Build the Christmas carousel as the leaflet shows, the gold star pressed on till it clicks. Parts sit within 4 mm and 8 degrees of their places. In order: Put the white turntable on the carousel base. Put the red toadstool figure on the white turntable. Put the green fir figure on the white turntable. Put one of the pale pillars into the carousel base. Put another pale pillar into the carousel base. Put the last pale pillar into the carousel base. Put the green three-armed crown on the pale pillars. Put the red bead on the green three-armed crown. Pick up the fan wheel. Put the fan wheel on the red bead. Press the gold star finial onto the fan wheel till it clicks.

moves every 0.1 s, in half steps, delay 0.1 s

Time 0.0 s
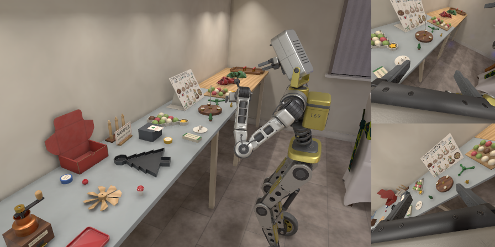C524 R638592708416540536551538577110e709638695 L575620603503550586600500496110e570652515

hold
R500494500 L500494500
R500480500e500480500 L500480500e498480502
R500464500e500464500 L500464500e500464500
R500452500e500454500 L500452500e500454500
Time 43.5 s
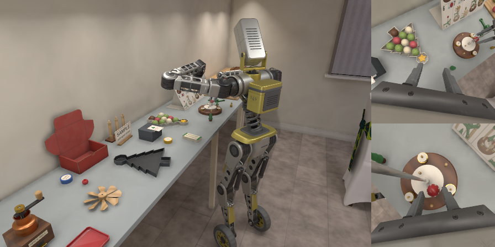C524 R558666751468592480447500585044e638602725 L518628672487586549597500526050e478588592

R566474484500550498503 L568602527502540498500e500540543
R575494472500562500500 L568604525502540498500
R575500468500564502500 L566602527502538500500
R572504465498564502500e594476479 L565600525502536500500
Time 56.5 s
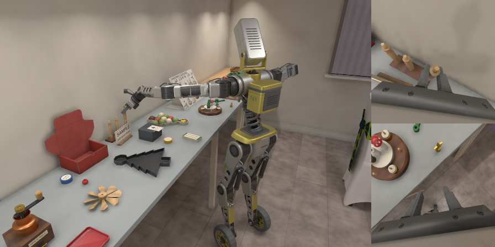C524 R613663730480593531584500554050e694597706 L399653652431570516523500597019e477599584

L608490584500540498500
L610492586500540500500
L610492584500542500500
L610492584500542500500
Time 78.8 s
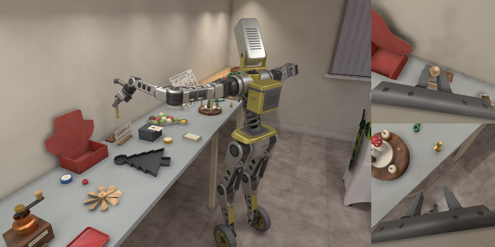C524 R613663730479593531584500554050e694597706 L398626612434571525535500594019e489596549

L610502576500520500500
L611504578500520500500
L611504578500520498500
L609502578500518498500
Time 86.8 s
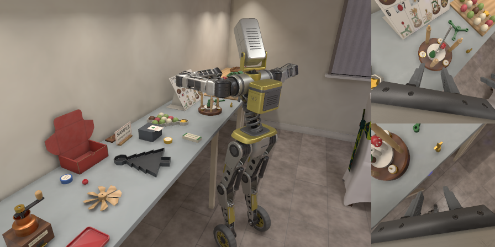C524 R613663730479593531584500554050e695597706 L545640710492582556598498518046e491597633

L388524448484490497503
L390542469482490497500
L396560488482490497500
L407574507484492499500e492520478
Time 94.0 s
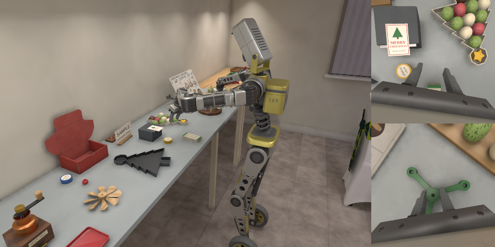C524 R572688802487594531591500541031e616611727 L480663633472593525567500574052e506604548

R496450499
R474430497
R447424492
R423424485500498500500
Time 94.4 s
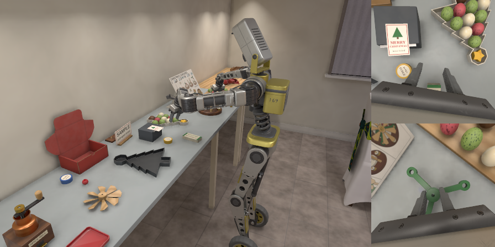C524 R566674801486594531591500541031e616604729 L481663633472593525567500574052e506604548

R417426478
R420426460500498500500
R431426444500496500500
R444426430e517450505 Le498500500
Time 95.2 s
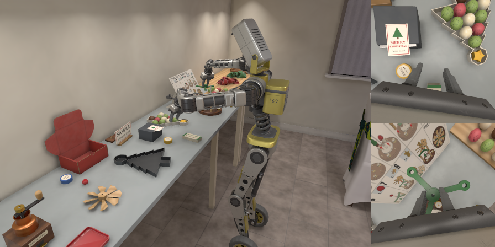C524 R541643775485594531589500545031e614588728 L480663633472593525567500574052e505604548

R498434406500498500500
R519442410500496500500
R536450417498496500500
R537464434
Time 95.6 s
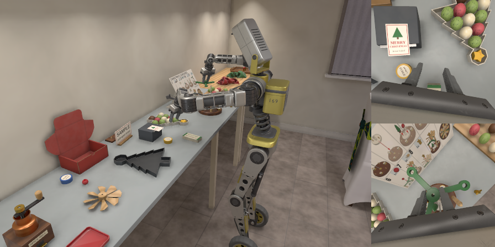C524 R543631759485594531589499546031e621584729 L480663633473593525567500574052e505604548

R530474451
R515488474
hold
R500502500
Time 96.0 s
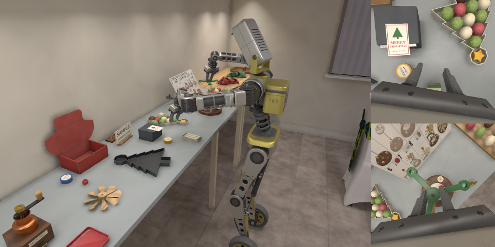C524 R548627750485594530588499547031e628583729 L480663633473593525567500574052e505604548

R500500500
R503500496e504496499
R512504480e515496499
R521508463498498500500
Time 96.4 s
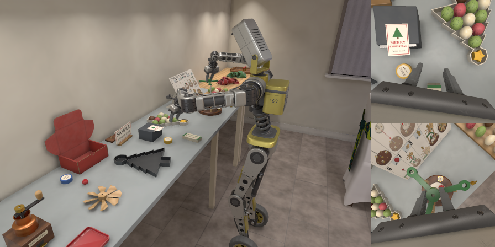C524 R549627748485594530588500547031e629582729 L480663633473593525567500574052e505604548

R521512467
R514516482
R505518493
R500516498
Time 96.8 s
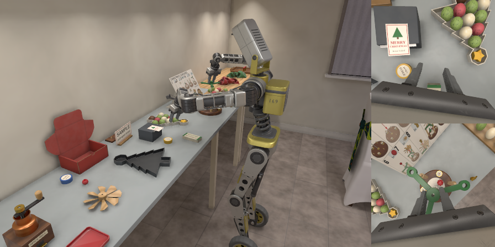C524 R552630743484594529588500548031e632584729 L480663633472593525567500574052e505604548

R500518500
R500522500
R500530500
R500534500
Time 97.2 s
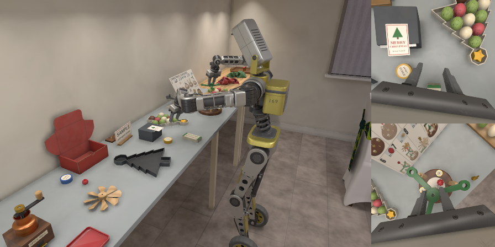C524 R552635743485594529588500548031e632585729 L480663633472593525567500574052e505604548

R500538500
R500538500
R500538500
R500538500
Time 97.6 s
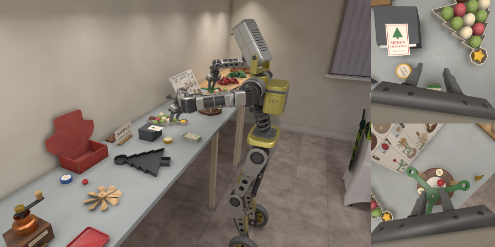C524 R552642743485594529588500548031e632587730 L480663633472593525567500574052e505604548

R500538500
R500534500
R500528500
R500522500
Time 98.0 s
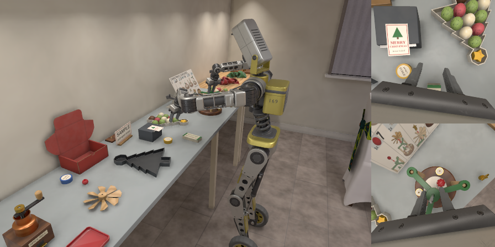C524 R552651743485594529588500548031e632590730 L480663633472593525567500574052e505604548

hold
hold
hold
R500502500500500500514
hold
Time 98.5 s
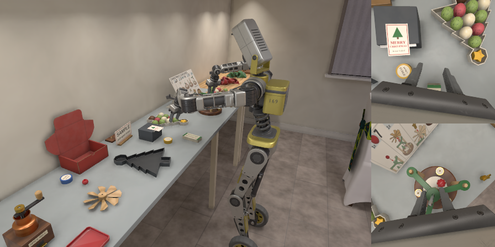C524 R552652743484594530588500548031e632590730 L480663633472593525567500574052e505604548

hold
hold
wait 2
R503480493
R507456485e513484498
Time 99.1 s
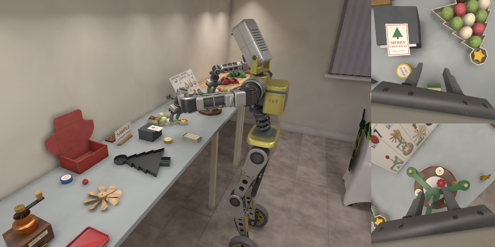C524 R552652743485594530588499548045e632590730 L480663633472593525567500574052e505604548

R508426479500498502500e517478497
R506408481500492502503e513478496
R489394494500474500500e503476496
R468394510502456500503e489472496
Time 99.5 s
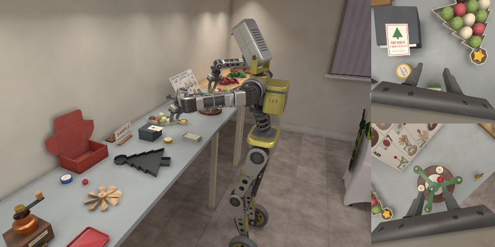C524 R553635739482594529585500552048e634585729 L480663633472593525567500574052e505604548

R438442527504448503500e468482498
R422502536503448505500e455494500
R437546529504456503500
R466556516504468503500
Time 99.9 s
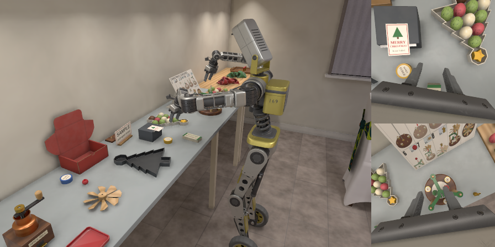C524 R540626745471593522561500579049e627583729 L480663633472593525567500574052e505604548

R489540506502484502500
hold
R500502500500500500500
hold
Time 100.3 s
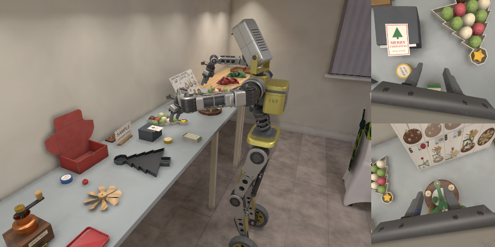C524 R537633746468593519552500585049e627585729 L480663633472593525567500574052e505604548

hold
B495500507
B485500519
R500500498 B473499533
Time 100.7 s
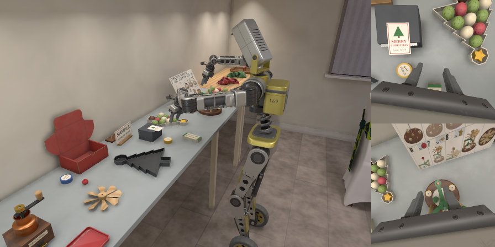C524 R536633744468593518550500586049e626585728 L482664629472593524565500576052e509604544

R501498496 B463498545
R501498496 L503498496 B455498556
B448497565
R500498498 L501500496 B443497571
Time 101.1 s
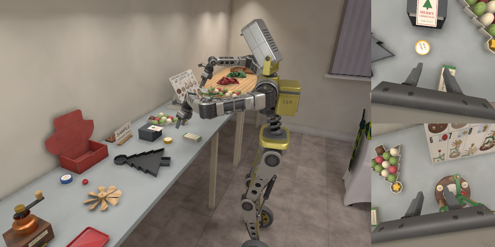C524 R531633722465593513536500593049e622585721 L496663600468593520552500585052e536604521

R500498498 B440496575
B439496576
R500500500500498500500 B440495575
B444496571
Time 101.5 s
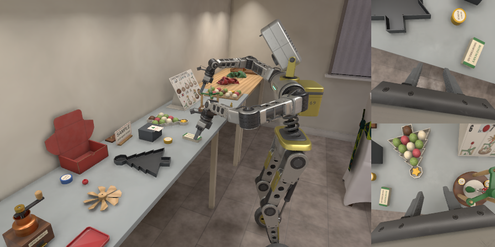C524 R531633690463593505514500599049e619585711 L524663564465593513532499595052e581604496

B449497564
B456498555
R500502502 L498500502 B465498545
R499502504 B475499532
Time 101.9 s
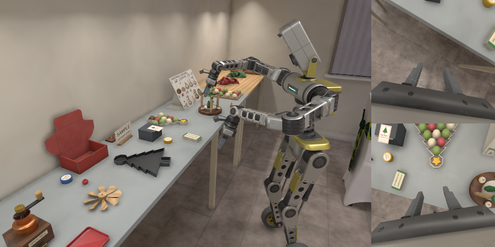C524 R535633667463593499496500600049e619585703 L550663541463593506516499599052e617604484

B486499518
R497502504 L496502501 B496500508
R497502504500502500500 L495502503 B505500508
B513500516
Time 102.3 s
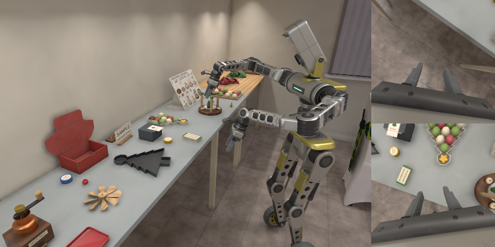C524 R535633663463593497493500600049e617585701 L555663537463593505512500599052e624604483

B519501527
R499502496 L501502496 B525501537
R499500496 B532502546
B538502554
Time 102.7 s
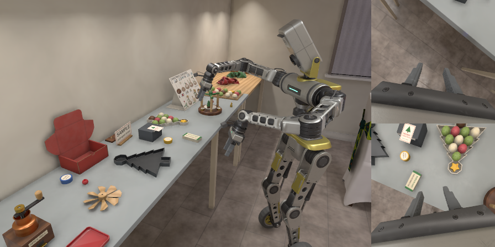C524 R518633645463593494483500598049e596585691 L551663522462593501501500600052e625604475

R496502497 B542502561
R498502498500498500500 L498502498 B546503568
R500500498 L500500498 B550503573
B553504577
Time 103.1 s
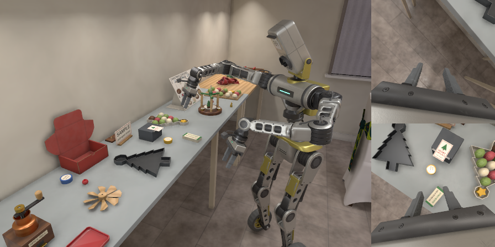C524 R491633606465593486463500593049e558585667 L547663492463593493481500598052e630604461

B555504580
B556504581
L502500498 B556504581
B555504580
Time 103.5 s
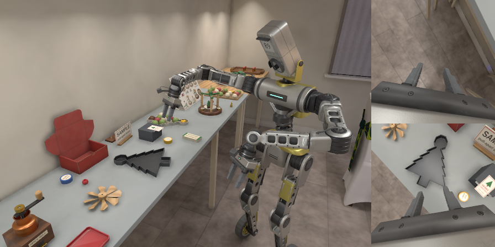C524 R469633553470593478442500581049e520585628 L551663456466593485458500591052e640604445

B553504578
B550504574
B547504569
B543503563
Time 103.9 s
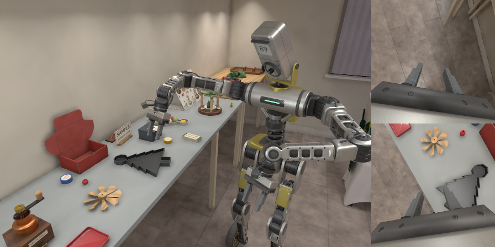C524 R462633506475593473427500568049e499585596 L562663428470593478441500581052e649604436

L500500502 B539502556
B533501547
R499498504 B527501539
L500498502 B520500530
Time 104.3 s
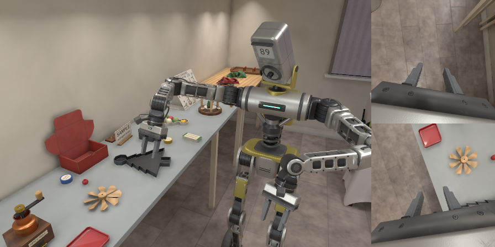C524 R463633465480593469416500555049e483585554 L574663405474593474428500570052e660604427

B513500520
L498498502 B506500509
R499500504500502500500 L498498502 B504500498
B509500487
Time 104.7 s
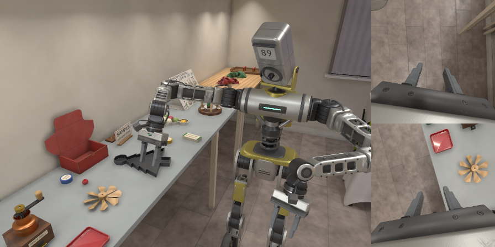C524 R464633457480593468415500552049e480585547 L577663401475593473426500567052e662604426

B518500476
R496502499 L496504497 B527499464
B534498454
L496500501 B541498445
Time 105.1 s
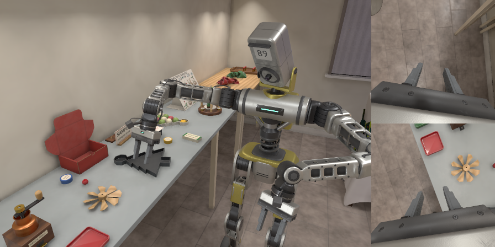C524 R451633464477593471420500561049e477585551 L559663396472593475433500574052e645604412

R498502502 B546498437
B551497430
B555496425
L498500502 B557496422
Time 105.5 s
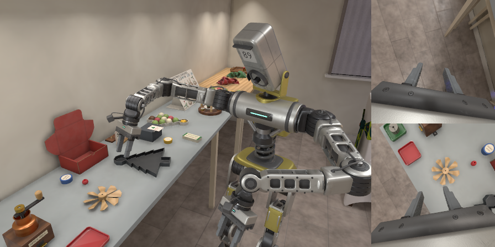C524 R428633479472593476434500575049e471585559 L520663391468593481449500586052e608604389

B557496421
R500500502 B557496422
B556496424
B553496427
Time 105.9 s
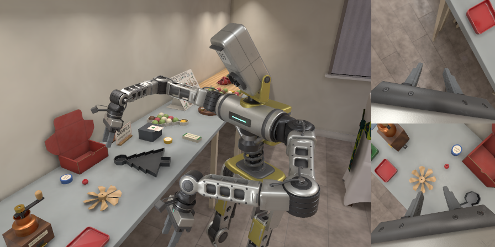C524 R407633503467593483454500589049e467585570 L475663395464593489471500596052e560604373

B549496432
R502498500 B544497440
B537498448
L502500498 B530499458
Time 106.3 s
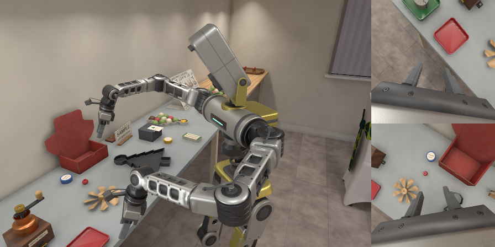C524 R393633524464593489471500596049e466585580 L441663406463593496489500599052e521604369

R502498498 B523500469
B515500480
R501500496 L502500498 B506500491
L502498498
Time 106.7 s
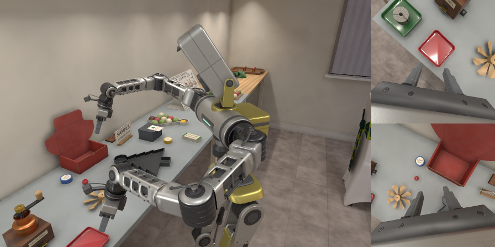C524 R390633532464593492477500597049e466585583 L429663411463593499496500600052e507604369

hold
hold
hold
L500500500
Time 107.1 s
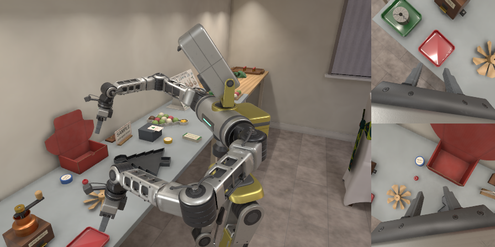C524 R390633532464593492477500597049e466585583 L430663411463593499495500600052e507604368

hold
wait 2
R495520483
R492542466
R488566447500498498500
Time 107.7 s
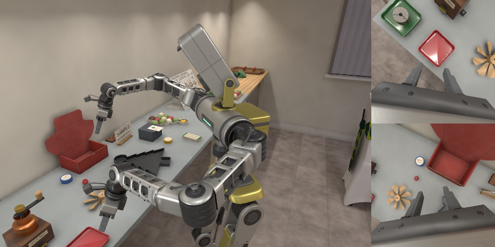C524 R390636530464593492477500597049e463586581 L430663411463593499495500600052e507604368

R484578436500498498500
R483586430500498498500
R483586428500498498500
R483584430500498498500
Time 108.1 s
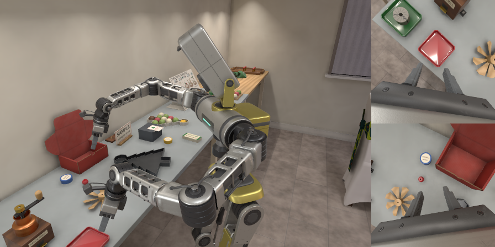C524 R386653516466594492476500597049e455591569 L430663411463593499495500600052e507604368

R484578436500498498500
R487564449e474522442
R491546462
R496522479
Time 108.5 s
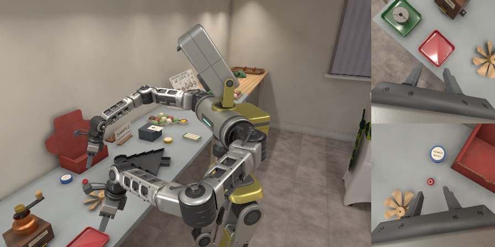C524 R383668503467594492475500597049e449596557 L430663411463593499495500600052e507604368

hold
hold
R500500502500498500500
R500500500
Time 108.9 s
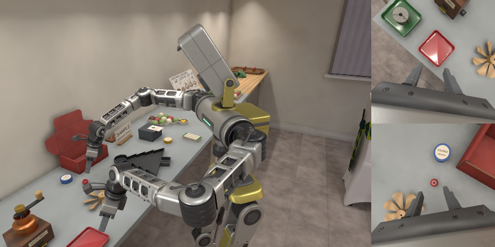C524 R383670502467594492475500597049e448597556 L430663411463593499495500600052e507604368

R496512499
R490532500
R485550501
R484558499
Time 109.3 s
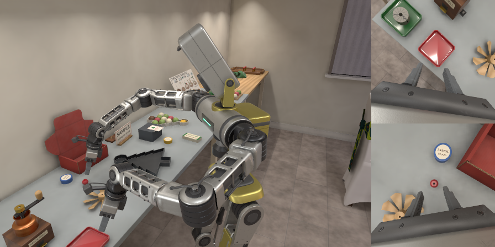C524 R381675502467594491474500597049e448600554 L430663411463593499495500600052e507604368

R484554497
R487544495
R486538497
R486534497
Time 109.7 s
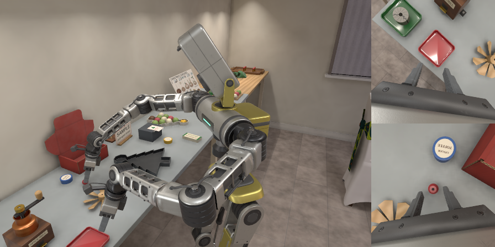C524 R378685501467594491474500597049e447607548 L430663411463593499495500600052e507604368

R490526498
R496512499
hold
hold
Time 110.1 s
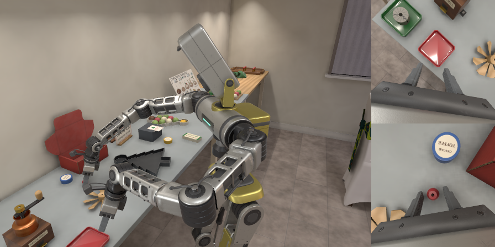C524 R376690501467594491474500597049e447609546 L430663411463593499495500600052e507604368

hold
R500500500500500500473
hold
hold
hold
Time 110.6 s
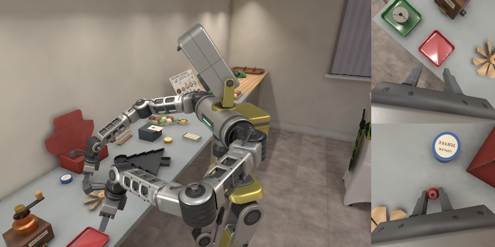C524 R376690501467594491474500597027e447609546 L430663411463593499495500600052e507604368

hold
R500500500500500500495
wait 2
R500474500500500500490 L492502531502508502500
R502444498 L483506566501516506500
R513414494500498500500 L474508601500524508500
R528400491500494500500 L471510621502528511500
